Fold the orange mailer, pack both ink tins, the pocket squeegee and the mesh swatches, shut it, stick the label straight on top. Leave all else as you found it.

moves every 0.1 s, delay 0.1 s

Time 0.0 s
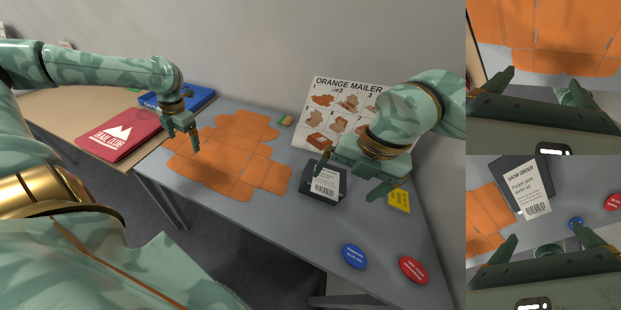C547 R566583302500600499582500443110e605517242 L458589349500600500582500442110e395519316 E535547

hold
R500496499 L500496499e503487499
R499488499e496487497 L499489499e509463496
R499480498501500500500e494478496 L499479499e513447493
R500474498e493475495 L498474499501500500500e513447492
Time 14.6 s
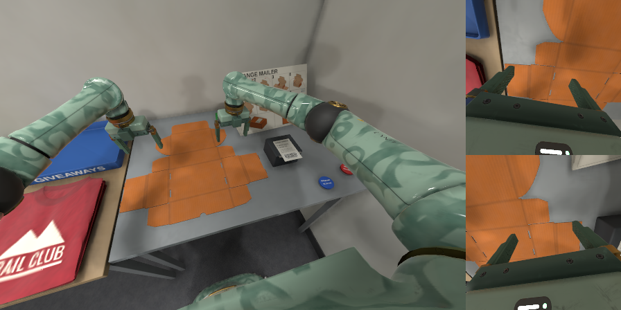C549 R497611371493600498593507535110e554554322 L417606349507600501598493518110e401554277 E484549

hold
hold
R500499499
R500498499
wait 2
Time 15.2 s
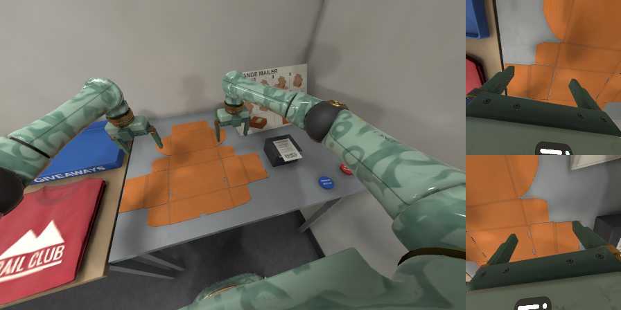C549 R497611371494600498593507535110e554554322 L417606348507600501598493518110e401554277 E484549

hold
R499522499500500500460 L500517500501499500460
R497544499500501500460 L500535500501499501460
R495555499500501500460 L500544500500500501460
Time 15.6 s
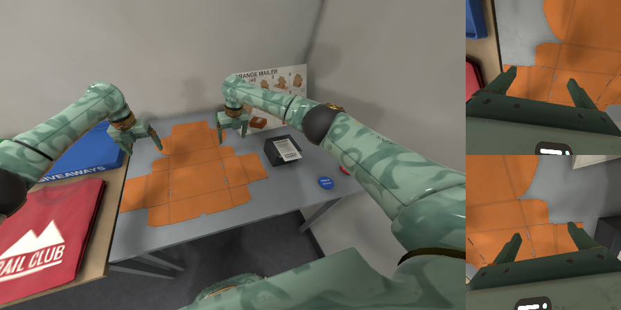C549 R497617371494600498593507535077e553555322 L417611349507600502598493519086e401555277 E484549

R496549499501500500480 L500542501500500500478
R498530498 L500541500
R499511499 L500539500
R499507500 L500530500
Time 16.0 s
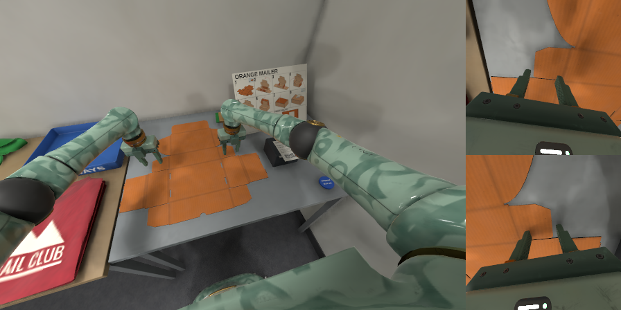C549 R495634371494600498594507534050e546564318 L417630349507600501598493519050e406564277 E484549

R499511500 L500519500
R500509499 L501509500
hold
hold
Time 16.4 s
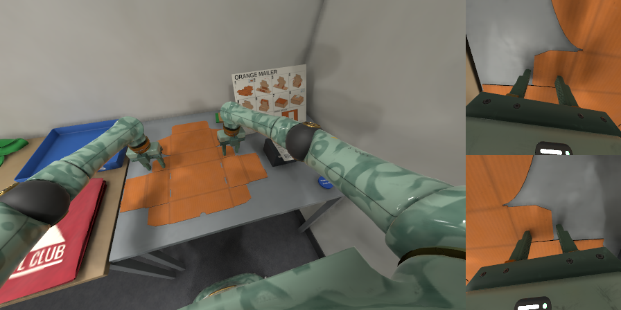C549 R495636372494600499594506535050e544565318 L417636350506600502598494519050e410567278 E484549

R498505499 L503504501
R495503498 L505503501
R493503498 L507502502
R493503496 L509502501
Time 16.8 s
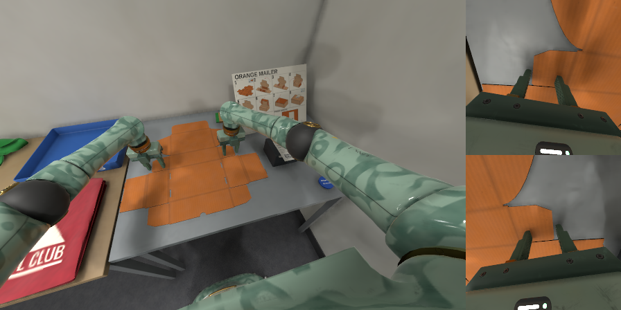C549 R494635371494600499594506535049e544565318 L417636349506600502598494519048e410567278 E484549

R499503491 L510503495e492501495
R505503484 L515503487e484503489
R511504474 L521503476
R515504468 L525504469
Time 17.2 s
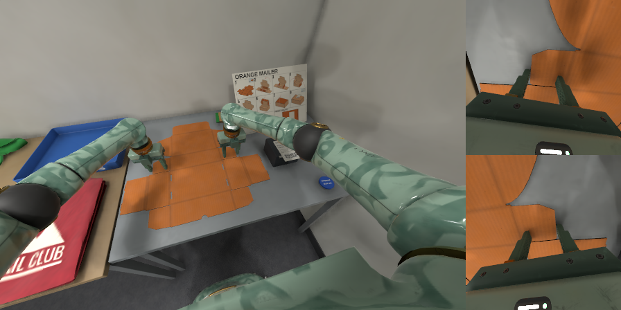C549 R497635366494600500594506534052e554567318 L421635345505600502598494520052e404568274 E484549

R514504469 L524504471
R509504476 L519504479
R503504486 L513504488
R499504492
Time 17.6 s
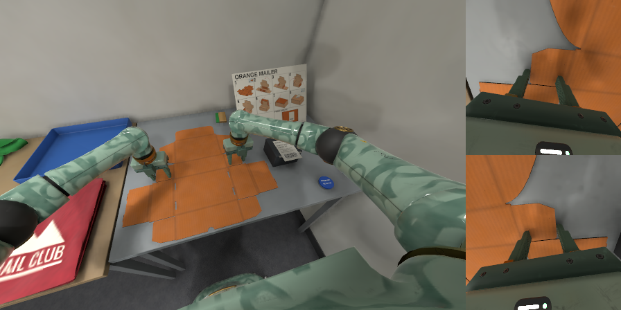C549 R502635357494600500594506534052e565568318 L426635337505600503598495520052e398570269 E484549

hold
hold
R497503498 L505503500
R497503500 L504502502
R496502500 L504502503500502498500
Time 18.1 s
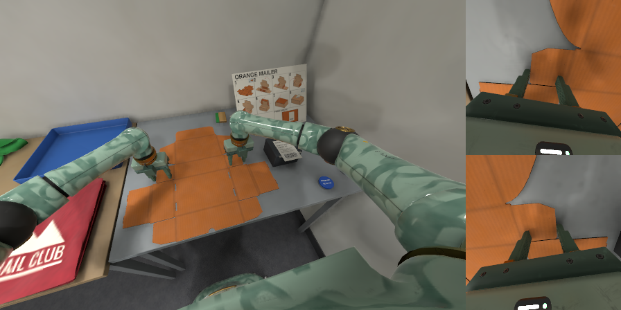C549 R503635357494600499594506534052e565568318 L427635336505600502598495520052e398570269 E484549

R496501500 L504501503
R496499499503499502500e505497501 L505498502504501499500
R495495498507499504500 L506494501509500500500
R494490497513499505500 L507489500514500501500
